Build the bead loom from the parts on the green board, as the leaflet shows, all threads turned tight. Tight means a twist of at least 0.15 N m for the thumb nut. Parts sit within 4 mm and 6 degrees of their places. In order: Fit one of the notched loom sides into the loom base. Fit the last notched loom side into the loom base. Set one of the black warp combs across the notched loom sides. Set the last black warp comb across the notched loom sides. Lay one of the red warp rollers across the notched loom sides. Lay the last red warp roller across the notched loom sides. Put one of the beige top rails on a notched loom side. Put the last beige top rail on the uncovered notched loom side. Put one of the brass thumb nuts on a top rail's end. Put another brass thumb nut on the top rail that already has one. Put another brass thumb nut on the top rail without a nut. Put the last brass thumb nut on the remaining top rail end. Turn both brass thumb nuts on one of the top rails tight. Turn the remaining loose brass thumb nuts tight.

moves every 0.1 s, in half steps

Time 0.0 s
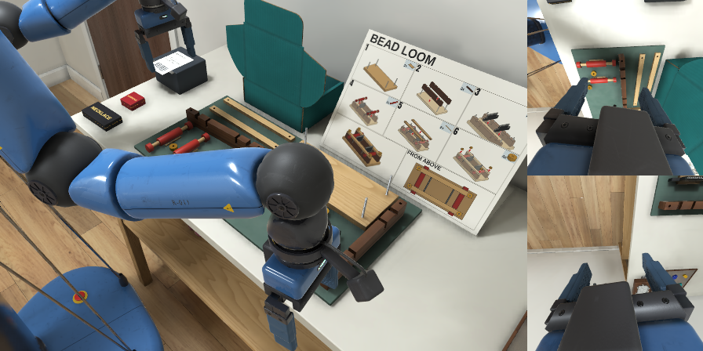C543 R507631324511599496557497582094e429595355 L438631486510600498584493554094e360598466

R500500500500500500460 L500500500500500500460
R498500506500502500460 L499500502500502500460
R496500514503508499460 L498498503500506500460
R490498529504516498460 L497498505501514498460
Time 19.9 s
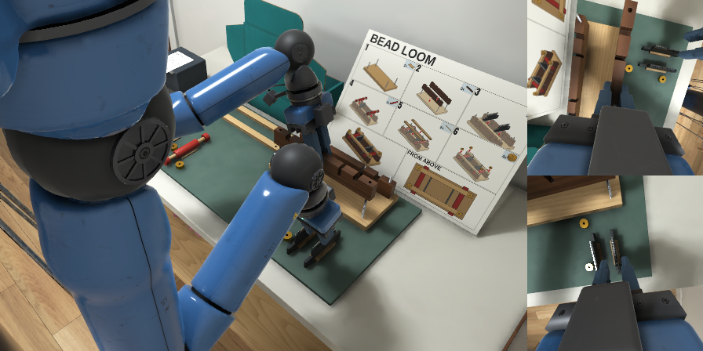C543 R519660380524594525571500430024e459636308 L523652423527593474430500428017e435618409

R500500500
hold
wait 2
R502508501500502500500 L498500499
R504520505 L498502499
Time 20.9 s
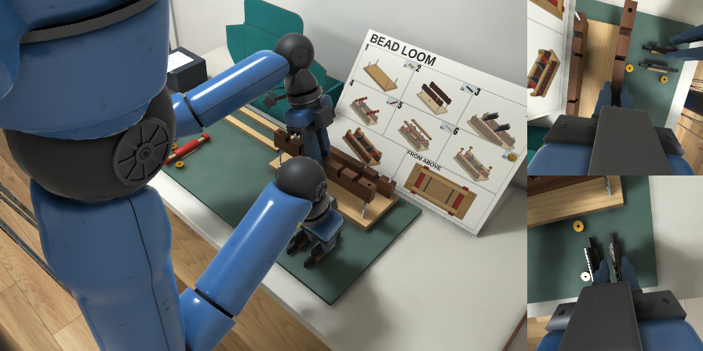C543 R521670383524594524571500429024e459636308 L523654423527593474430500428017e435619409

R502512504
L498502499
hold
R498498499500500500476
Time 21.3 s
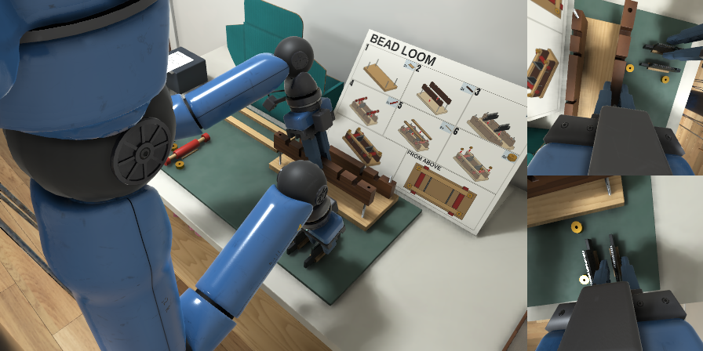C543 R521671383524594525571500429024e459636308 L523655422527593474430500428017e435619408

L500498500
hold
hold
hold
hold
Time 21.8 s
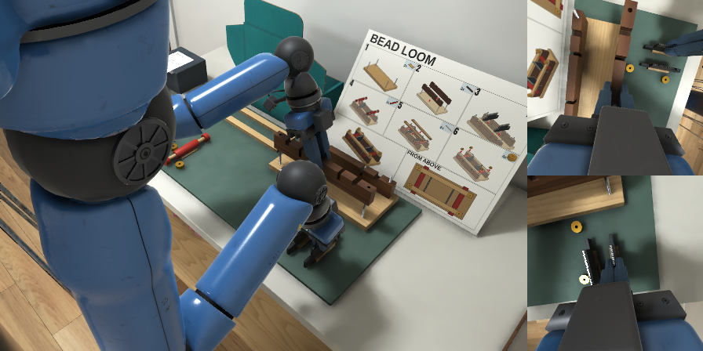C543 R521671383524594524571500429005e459636308 L523655422527593474430500428017e435619408

hold
hold
L500510500
L500526500
L500540500
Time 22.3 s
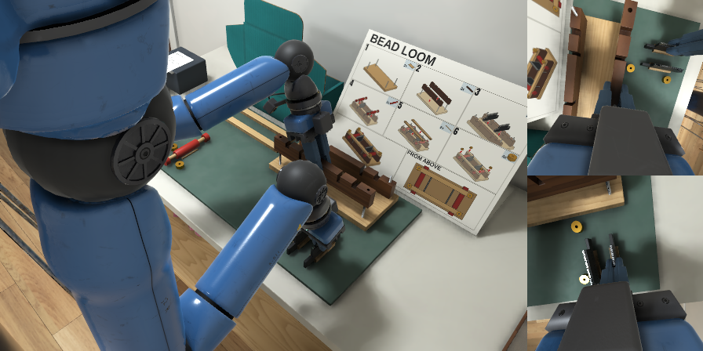C543 R521671383524594524571500429005e459636308 L523658423527593474430500428017e434619408

L498546499
L498540499
L500532500500500500515
L500516500
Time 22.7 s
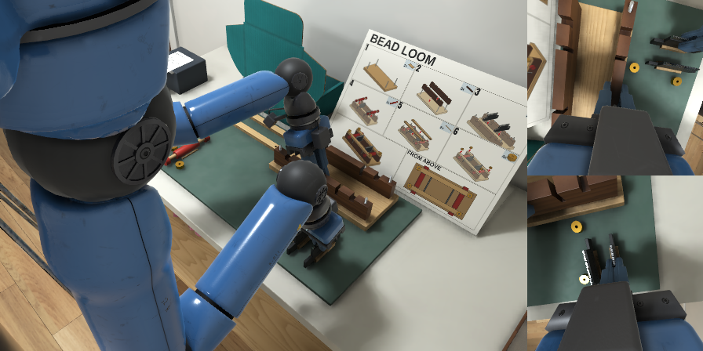C543 R521671383524594524571500429005e459636308 L523667422527593474430500429017e433620408

hold
hold
hold
hold
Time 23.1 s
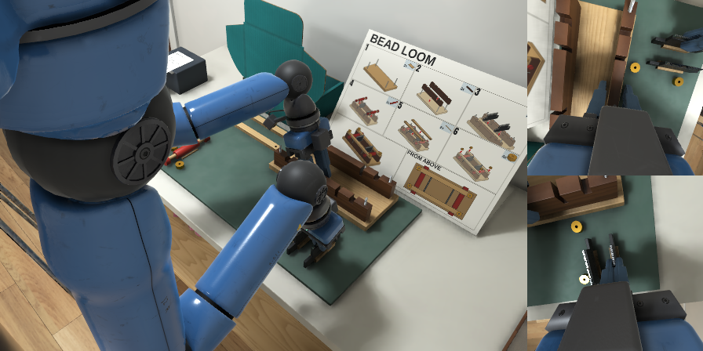C543 R521671383524594524571500429005e459636308 L523668422527593474430500428032e433620408

R500496500
R502486501 L495488504
R502470501 L490474508
R505446511 L479452517500496500500
